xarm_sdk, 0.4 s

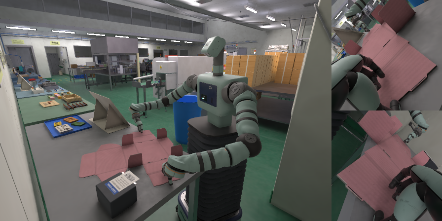R 482 -260 3, 0 17 -98, -2 98 17, 29, tips 12 11 91, 13 68 91, 5 37 63. L 474 269 3, 0 -17 -99, -2 99 -17, 29, tips 13 -10 91, 13 -68 91, 5 -37 62. Base. Camera 701 859 545, -34 -89 -31, -93 36 -1
right.set_servo_cartesian([482.3, -260.0, 2.6, 170.0, 0.2, -179.0])
right.set_gripper_position(305)
right.move_thumb(12.4, 10.5, 90.6)
right.move_index(13.2, 67.5, 91.2)
right.move_middle(5.0, 36.5, 62.9)
left.set_servo_cartesian([473.5, 268.7, 2.7, -170.2, -0.2, -178.9])
left.set_gripper_position(310)
left.move_thumb(12.9, -10.2, 90.7)
left.move_index(13.1, -67.8, 91.4)
left.move_middle(5.0, -36.5, 62.3)
base.move(0.0, 0.0, 0.0)

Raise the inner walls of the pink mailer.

right.set_servo_cartesian([482.1, -256.2, 7.2, 169.8, 0.1, -179.0])
right.set_gripper_position(294)
right.move_thumb(13.5, 11.0, 89.7)
right.move_index(13.4, 67.6, 91.4)
right.move_middle(5.0, 36.6, 63.0)
left.set_servo_cartesian([474.1, 265.9, 7.5, -170.0, -0.2, -179.0])
left.set_gripper_position(294)
left.move_thumb(13.1, -10.7, 90.5)
left.move_index(13.0, -68.0, 91.4)
left.move_middle(5.0, -36.5, 62.6)
base.move(0.1, 0.0, 0.0)
